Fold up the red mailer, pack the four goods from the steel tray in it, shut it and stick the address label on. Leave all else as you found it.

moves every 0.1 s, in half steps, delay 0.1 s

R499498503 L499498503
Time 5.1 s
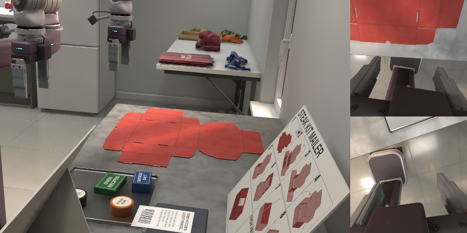C519 R415572506500600500477500403094e387455527 L461569577500600500476500403094e423460606

B504503503
B513512510
L501500504 B524523519
B532531527
B536535530
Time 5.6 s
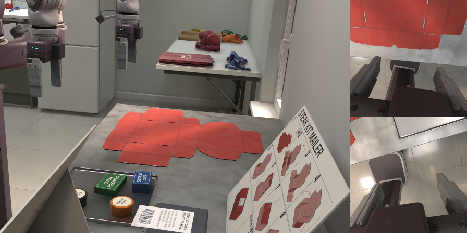C519 R430572516500600500483500402094e401455535 L472568588500600500482500402094e433460616

B536534529
B531529525
B520520517
B508508507
hold
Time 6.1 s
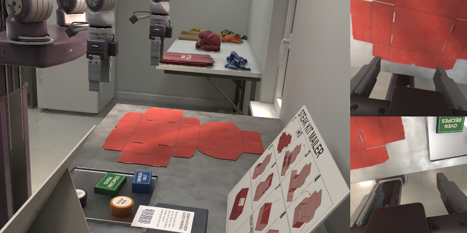C519 R453572532499600500490500400094e421454548 L489569608499600499489499401094e447460631

hold
hold
hold
hold
hold
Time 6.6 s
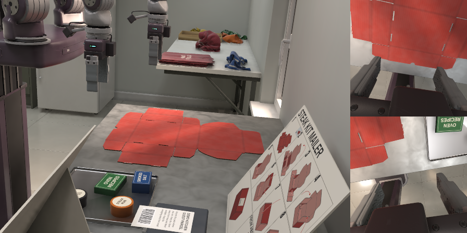C519 R452572531499600500490500400094e421455547 L489569607499600500489500401094e447461631

hold
R494498499
hold
R501502504500500500460 L497504507500500500460
R510524518500500500460 L488528538500500500460
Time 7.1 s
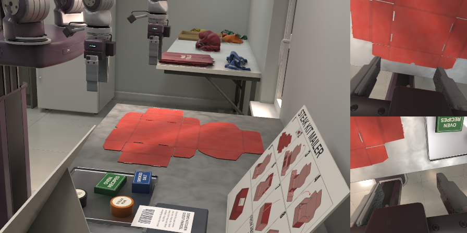C519 R452572531499600500490500400076e422455547 L488569607499600500489500401076e447461631

R518548531500500500460 L480552571500500500460
R521558536500500498460 L475564586500500500460
R519558537500500498464 L473566587500500498464
R519558537 L473564585
R519558537 L471564585
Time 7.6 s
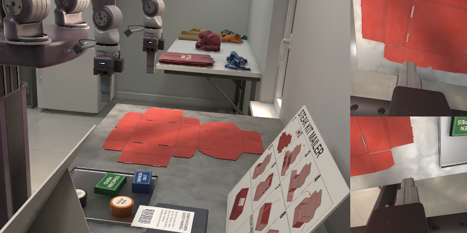C519 R457588540499600500490500401000e436465547 L482586628500600499489499401000e453465639

R521558536 L471564587
R521558536 L473564587
R520554534500502498500 L474562582
R517546529 L476556573
R509526519 L484532545
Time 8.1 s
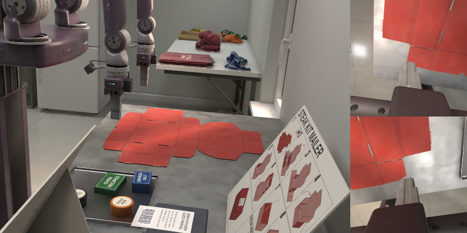C519 R463603548499600500489499401000e449478552 L475603650500600500489500401000e463477651

R499508506
L496498501
hold
hold
hold
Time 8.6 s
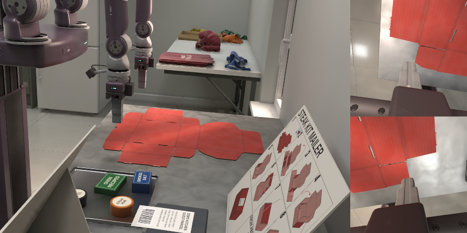C519 R463604549500600500489500401000e449479552 L474604652500600500489500401000e464478653

R500498502 L500498502
hold
hold
hold
R494522493498500499500 L497524495502500500500e524522490
R490548486494500499500e503522495 L494550493504500499500e547546483
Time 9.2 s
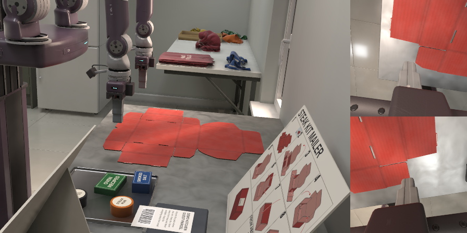C519 R464604549500600500489500401000e449479552 L474604652500600500489500401000e464478653

R490560486492500502500e506530499 L493562496508500500500e546558477
R491568488492500502500 L493566496510500498500
R489568490492500500500 L492568494508500498500
R491554496494500499500 L493556496506500499500
R496540501496500499500 L495540497504500499500
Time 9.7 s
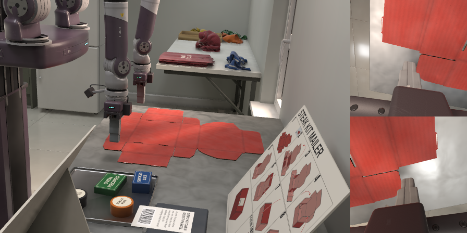C519 R461622546499600493489493401000e449498552 L473623651500600507489507401000e476497646

R498526500 L500526498
R498516500 L500518500
R500512500 L498512500500500498500
R498510500 L498510500
R498508500 L498510500
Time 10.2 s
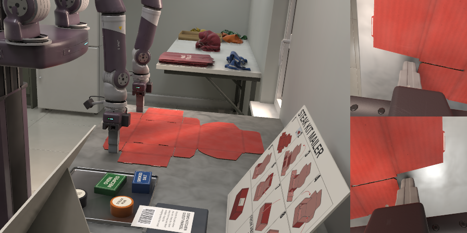C519 R461629546499600492489492401000e448503553 L473629650501600508489508401000e477502645

R498512500 L498512500
hold
hold
R499506506 L497506497
R500500510 L496500491
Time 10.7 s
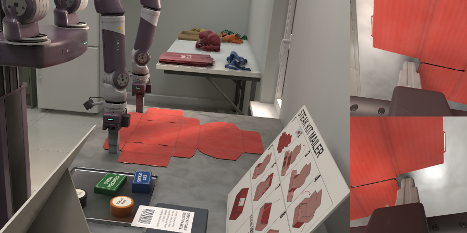C519 R461629546499600492489492401000e449503553 L473629650501600508490508401000e477502645

R500500516 L496500484
R500500516 L497502486
R498500511 L498500490
R499496506 L499496494
R499486506 L499488494
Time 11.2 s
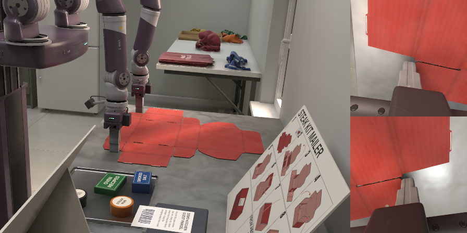C519 R462629548499600491489491401000e448503555 L472629648501600509489509401000e477502642

R499476506 L499476494
R498472509 L498468492
R498470511 L498468490
R499472513 L499472488
R500478508 L498478492
